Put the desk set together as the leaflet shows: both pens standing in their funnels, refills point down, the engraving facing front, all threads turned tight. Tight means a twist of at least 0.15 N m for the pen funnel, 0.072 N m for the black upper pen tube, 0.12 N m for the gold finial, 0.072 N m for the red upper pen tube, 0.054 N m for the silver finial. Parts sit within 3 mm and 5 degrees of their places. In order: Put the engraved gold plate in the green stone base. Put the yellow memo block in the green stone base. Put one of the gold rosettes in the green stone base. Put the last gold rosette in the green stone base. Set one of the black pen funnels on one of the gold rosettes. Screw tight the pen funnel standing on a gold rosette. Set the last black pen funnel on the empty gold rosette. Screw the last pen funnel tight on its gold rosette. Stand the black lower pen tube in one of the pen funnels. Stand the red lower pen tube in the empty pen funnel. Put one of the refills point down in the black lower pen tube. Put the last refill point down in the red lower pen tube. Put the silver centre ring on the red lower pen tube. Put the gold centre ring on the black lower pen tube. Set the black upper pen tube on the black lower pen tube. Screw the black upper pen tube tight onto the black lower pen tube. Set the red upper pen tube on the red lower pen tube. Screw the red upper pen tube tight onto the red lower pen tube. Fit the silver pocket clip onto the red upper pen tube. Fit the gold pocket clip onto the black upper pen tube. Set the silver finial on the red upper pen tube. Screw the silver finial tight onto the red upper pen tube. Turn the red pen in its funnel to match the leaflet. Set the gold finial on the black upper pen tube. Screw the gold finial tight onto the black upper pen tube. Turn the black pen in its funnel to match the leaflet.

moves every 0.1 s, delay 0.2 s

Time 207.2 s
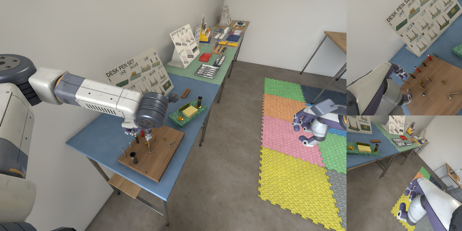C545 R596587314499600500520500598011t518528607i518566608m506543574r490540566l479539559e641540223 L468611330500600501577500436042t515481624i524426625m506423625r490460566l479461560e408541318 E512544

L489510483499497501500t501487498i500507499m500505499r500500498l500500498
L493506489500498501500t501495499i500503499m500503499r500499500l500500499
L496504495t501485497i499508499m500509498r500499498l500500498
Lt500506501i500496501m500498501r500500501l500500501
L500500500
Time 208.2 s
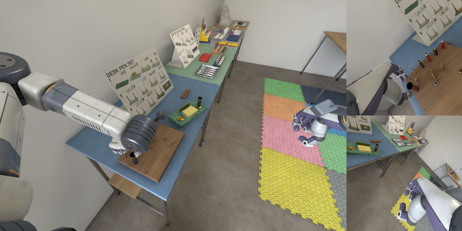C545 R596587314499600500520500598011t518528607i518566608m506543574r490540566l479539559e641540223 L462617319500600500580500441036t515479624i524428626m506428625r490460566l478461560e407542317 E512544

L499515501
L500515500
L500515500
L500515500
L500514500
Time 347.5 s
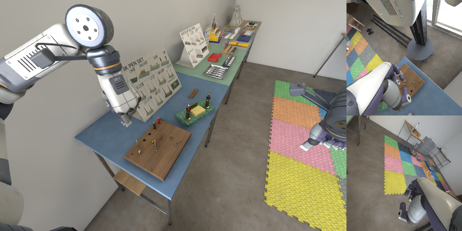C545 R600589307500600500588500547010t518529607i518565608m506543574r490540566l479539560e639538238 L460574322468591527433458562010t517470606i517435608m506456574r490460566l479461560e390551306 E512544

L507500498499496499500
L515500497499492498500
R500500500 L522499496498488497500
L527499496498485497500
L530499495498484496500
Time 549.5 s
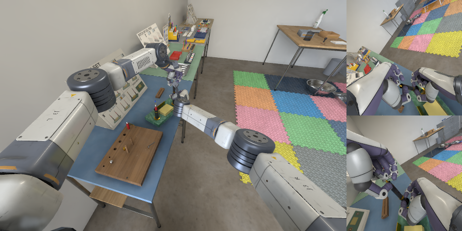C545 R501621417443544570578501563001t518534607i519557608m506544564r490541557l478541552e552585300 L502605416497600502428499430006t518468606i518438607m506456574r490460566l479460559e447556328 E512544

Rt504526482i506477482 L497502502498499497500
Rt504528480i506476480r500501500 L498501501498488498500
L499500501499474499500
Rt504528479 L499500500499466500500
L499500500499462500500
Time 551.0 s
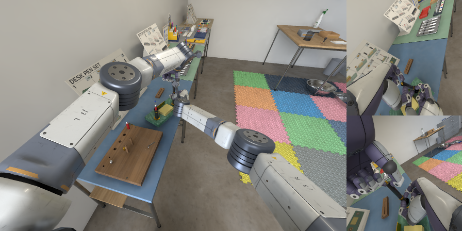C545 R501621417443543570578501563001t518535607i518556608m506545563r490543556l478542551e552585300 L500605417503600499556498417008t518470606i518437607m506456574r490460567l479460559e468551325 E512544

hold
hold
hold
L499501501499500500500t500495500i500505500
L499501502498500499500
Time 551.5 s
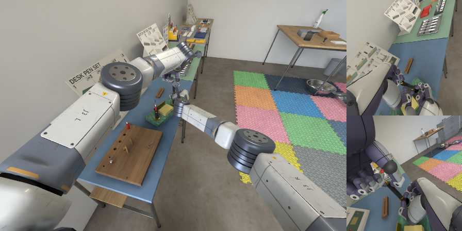C545 R501621417443544570578501563001t518535607i518556608m506545563r490543556l478542551e552585300 L500605416503600499556498417008t518470606i518437607m506456574r490460567l479460559e468551325 E512544

hold
Lt500501500i501505500
Lt501498498i501505498r500500499
Lt502487492i503514492m500500497r500500497l500500498
Lt503476484i504520484
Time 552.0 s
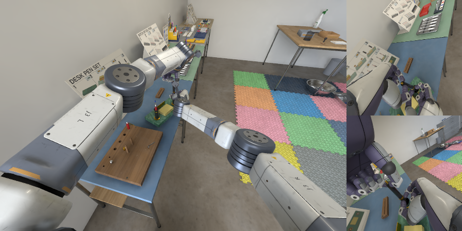C545 R501621417443544570578501563001t518535607i518556608m506545563r490543556l478542551e552585300 L500605417504600497556496417003t517466607i518441608m506456574r490460567l479460559e470552325 E512544

Lt503475483i505522482m500500497r500500497l501500497
Lt503477486i505521485m500500497r500500497
Lt502481489i504518488m500500497r500500497l501499498
L500501501500502500500t501486492i503515491m500500497r500500497l500500498
L500501501500511500500t501488493i503513492m500500497r500500497l500500498
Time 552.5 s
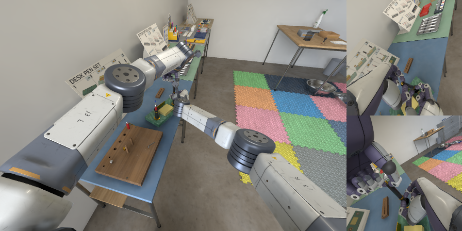C545 R501621417443544570578501563001t518535607i518556608m506545563r490543556l478542551e552585300 L500605417504600497556496417001t518465606i519442608m506456570r490460562l479460556e470552325 E512544

L500501501501521499500m500500497l500500498e462488508
Rt504528477i506476481 L499501501501525499500t501485491i503515490m500500497r500499497l500499498
L500500501501526499500t501482490i504517488m500500497l500499498
L501500501501527499500t500483490m500500497r500499498l500499498
L501501501501527499500m500499498r500499498
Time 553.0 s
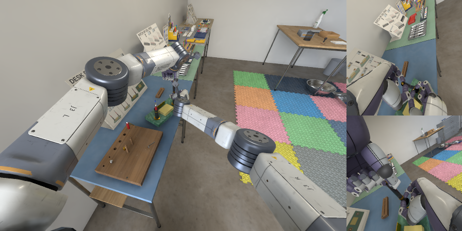C545 R501621417443544570578501563001t518535608i518557608m506545563r490543556l478542551e553585301 L500605417503600498529497404001t520465606i519442608m506456565r490460558l479459553e454548328 E512544

L500501501500527498500t499480488i504520486l500499499
L500501501500526499500t499478485i505522483r499499499
L500501501501519499500t500476483i506524481r499498499e490502501
Ri506477483 L500501501501513499500t500474482i506524480
L500501501500510499500
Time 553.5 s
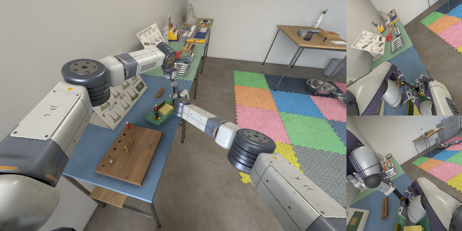C545 R501621417443544570578501563001t519534608i519556607m506545563r490543556l478542551e553585300 L500605417503600497481498402001t521465606i518442608m506455563r490458556l478458551e444550328 E512544

L500501501500509500500i506525479
L500501501500509500500
R500501501500500500500t502528475i505477485 L500501501500500500500
hold
hold
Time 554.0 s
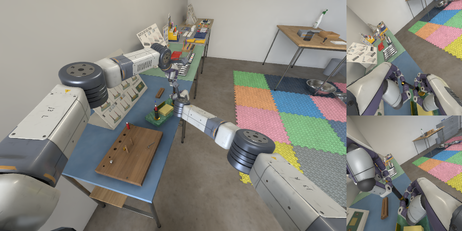C545 R501621417444544570578501563001t519534608i519556607m506545563r490543556l478542551e552585300 L500605417503600497465499406001t521465607i518442609m506455563r490457556l478458551e443552328 E512544

hold
hold
L500501501500506500500
L500501501500513499500
L500501501501516499500
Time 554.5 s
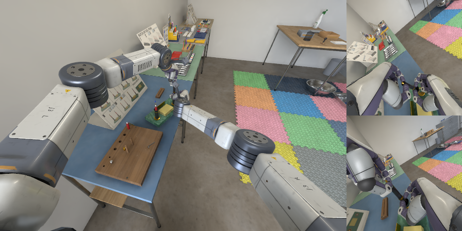C545 R502621417444543570578501562001t519534609i519555608m506545563r490543556l478542551e552585300 L500605417503600497466498406001t521465607i518442609m506455563r490457556l478458551e443552328 E512544

L500501500501515499500
L500501500500509500500t499475482i507525478
L500501501500504500500
hold
hold
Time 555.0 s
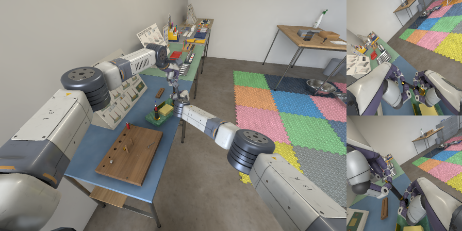C545 R502621417444543571578500562001t520534609i519555607m506545563r490543556l478542551e552586300 L500605417503600497448499415001t521464607i518442609m506455563r490457556l478458551e443555328 E512544

Rt502529473
hold
Ri505478486
L500502501
hold
Lt498476482i507526477
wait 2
Lt498486492i504515490
Lt500500501i500501500
Lt500502500i500498500
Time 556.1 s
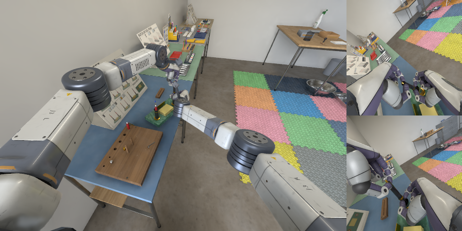C545 R502621417444543571578500562001t520534609i519555607m506545563r490543556l478542551e552586300 L500605417503600497448500415001t521465607i518442609m506455563r490457556l478458551e443555328 E512544

Lt500505501i500496500
R500501501t503528472 Lt499508499i499491499m500501503r500501502l500501501
Rt503528473i505476482 Lt497507500i499492499m500500506r501503503l501502505
Lt497503499i499495499m500500506r500502506l500501503
Lt497500500i500500499m500500506r500501504l501502506
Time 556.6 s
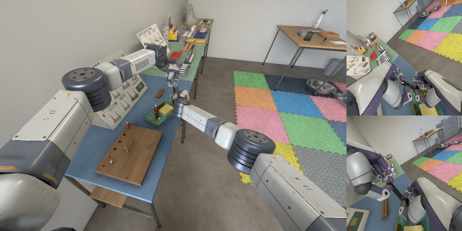C545 R501621417443543570578500562000t517536607i518557610m506545563r490543556l478542551e553585300 L500606417503600497448500415012t521472607i517434608m506456566r490458557l478459552e444555328 E512544

Rt504526475 Lm500500505r500500503
Lm500501505r500500502
Rt505525477i505474479 Li500501500r500500502l500500502
Lr500500502
Lr500500502
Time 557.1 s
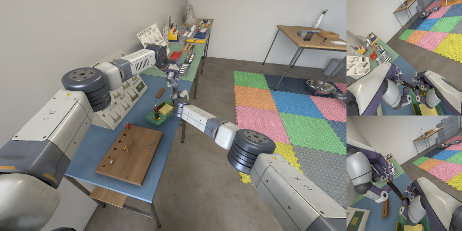C545 R501621417443543570578501563000t516537605i519558611m506545563r490543556l478542551e553586301 L500606417503600498448500415012t518472607i517434607m506457574r490460563l479461558e444555328 E512544

Rt502514490i502485491 Lr500500502
R501501503t501500500i500499500 Lr500500502
Rt500498500i500502500
R500501503t500496500i499504500
Rt500490500i499511498m500499503r500499502l500499501
R500501501t500485501i498512497m500499506r500498504l500500503
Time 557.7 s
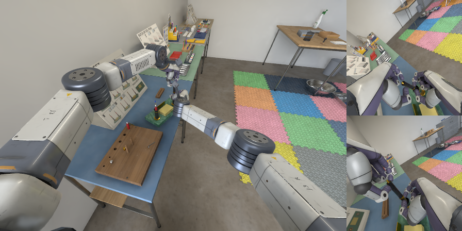C545 R501621417443543570578501563001t516536606i519558611m506545563r490543556l478542551e552585301 L500605417503600498448500415011t518472607i517434607m506457574r490460566l478461559e443555328 E512544

Rt501489502i499508498r500499503l500499504
Rt501497501i499502499m500500506r500499506
Rt501503500m500500506l501498505
Ri500499499r500499505l501498503
R501501500l501499503 L500499500
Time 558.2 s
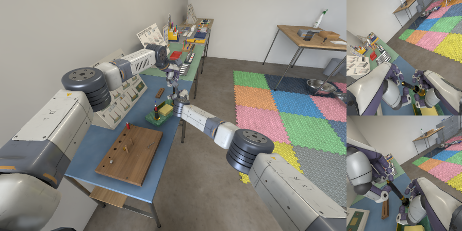C545 R501621417443543570578501563020t517522607i517570608m506544569r490541560l478541555e552585300 L500606417503600497448500415011t518472607i517434607m506457574r490460566l478461559e443555328 E512544

Rm500500501r500500502
Rl500500501
Rl500500501
Rm500500501
R500499499 L500499500
R505496493 L500489500
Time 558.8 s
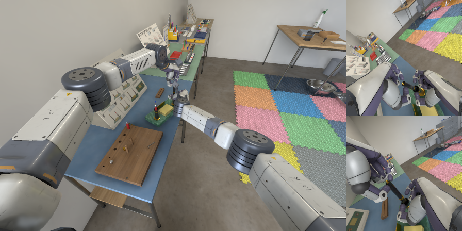C545 R501621417444544570578501563016t517525607i517569607m506544574r490541566l479539559e552585300 L500605417503600497448500415011t518472607i517434607m506457574r490460566l478461559e443555328 E512544

R510492485 L499479499
R504492477500496500500 L494476494500497500500
R492494470500492500500e533512492 L487481487500494501500e471482496
R481497466500489500500 L475496479500490501500e456483493
R475498463500487500500 L466511472500486500500
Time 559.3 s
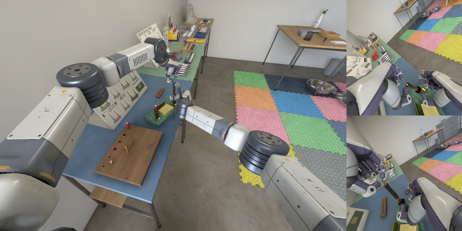C545 R502619410441544568576501565016t517525607i517569607m506544574r490541566l479539559e566589298 L498597416503600498450500413011t518472607i517434607m506457574r490460566l478461559e437549327 E512544

R472499463500487500500 L463519468500484500500
R474499465500487500500e514504495 L465519468500484500500
R478500469500489500500e512501496 L465519468499484501500
R482499475500491500500 L465519468499484501500
R485500481500493500500 L464520467500484501500
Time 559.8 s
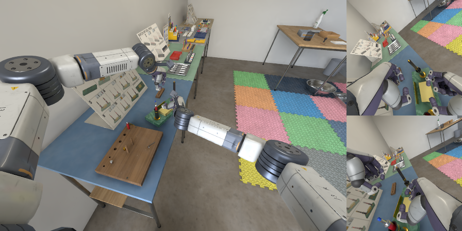C545 R491618391429544555561500579016t517525607i517569607m506544574r490541566l479539559e575592296 L483603402503600500472500404011t518472607i517434607m506457574r490460566l478461559e415546321 E512544

R490500488500495500500 L463519467500484501500
R495500494500497500500 L463519468499483501500
R499500498 L465519469499484500500e474503481
L465519469499484501500
L466518469499485501500
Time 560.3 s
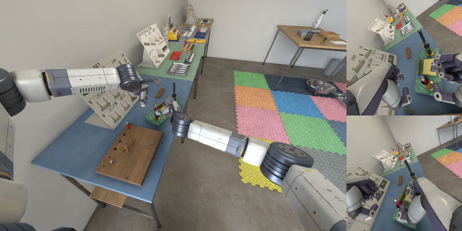C545 R484617382423544547552500586016t517525607i517569607m506544574r490541566l479539559e577593295 L461614382502600500505500400011t518472607i517434607m506457574r490460566l478461559e394548309 E512544

L470517473499487501500
L475514478500489501500
L482510484500491501500
L488507490499494501500
L494504495
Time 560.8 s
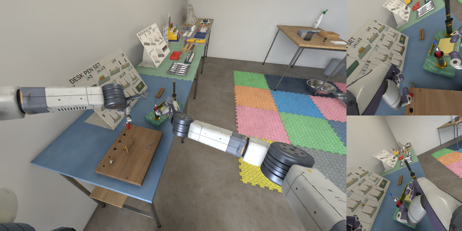C545 R484617382423544546552500586016t517525607i517569607m506544574r490541566l479539559e578593295 L445622368501600501530501404011t518472607i517434607m506457574r490460566l478461559e384551300 E512544

hold
L500500500500500500500
hold
L500500500
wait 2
L500505500
L500510499
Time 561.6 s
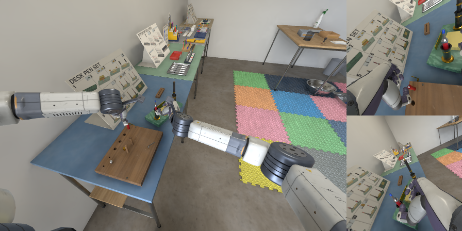C545 R484617382423544546552500586016t517525607i517569607m506544574r490541566l479539559e577593295 L443624366500600500533500406011t518472607i517434607m506457574r490460566l478461559e383552299 E512544

L500514499
L500515500
L500514500
L500512500e503501503
hold
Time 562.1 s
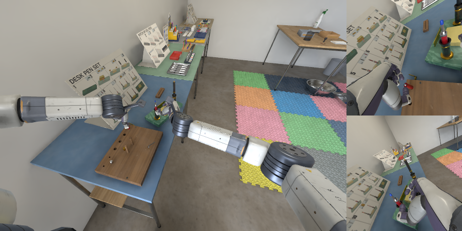C545 R484617382423544546552500586016t517525607i517569607m506544574r490541566l479539559e577593295 L443631365500600500533500406011t518472607i517434607m506457574r490460566l478461559e384554300 E512544

L500501500
L500500500
Lt500495500i501505500
hold
hold
Li500505500
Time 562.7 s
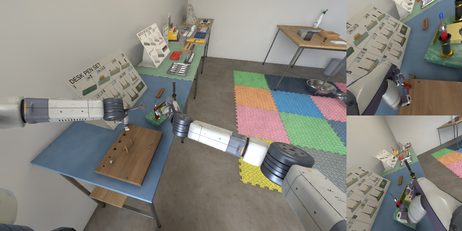C545 R484617382423544546552500586016t517525607i517569607m506544574r490541566l479539559e577593294 L443632365500600500533500406006t518468607i518438608m506457574r490460566l478461559e384554301 E512544

Lt500499500
Lt500499500i500505500
Lt500501499i500501499
Lt500499498i500502498m500500499r500500499
Lt501496497i501504497m500500497r500500497l501500497
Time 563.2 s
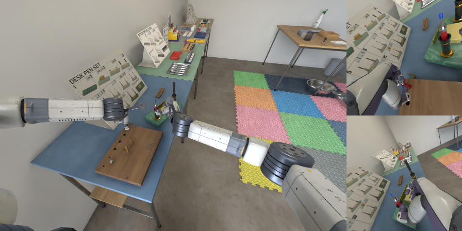C545 R484617382423544546552500586016t517525607i517569607m506544574r490541566l479539559e577593295 L443632365500600500533500406003t517467607i518442608m506457574r490460566l478461559e384554301 E512544

Lt501495498
Lt501494498i501505498m500500497r500500497
Lm500500497r500500497l501499498
Li501506498m500500497l501499498
Lm500500497r500500497l500500498
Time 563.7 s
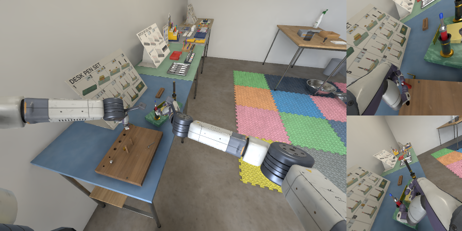C545 R484617382423544546552500586016t517525607i517569607m506544574r490541566l479539559e577593295 L443632365500600500533500406001t518466606i519442607m506457570r490460562l479461556e384554301 E512544

Lm500500497r500500497l500500498
R498501501 L500494500t500492496i501508496m500500497l500500498
R495502502 L500483500t500491496i501509496m500500497r500499498l500499498
R493503503500499500500 L501471500i502509495m500500497r500499498l500499498
R493504504 L502461501m500499498
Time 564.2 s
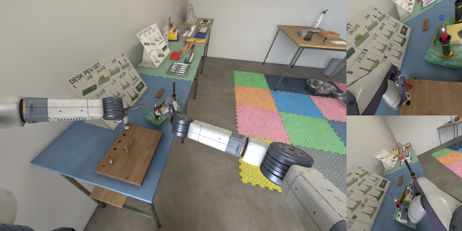C545 R483618382423544546552500586016t517525607i517569607m506544574r490541566l479539559e576593295 L443629365500600500533500406001t518466606i518443608m507457566r490460558l479460553e384553300 E512544

R492505505 L508455504e501484500
R491505506 L516454508m500499499r499499499l500499499e508480507
R491506506 L519461510500496500500
R492506505 L517474509500488500500
R494503504t500505500i500495500e493499502 L515484508499483500500t501491496r500498499
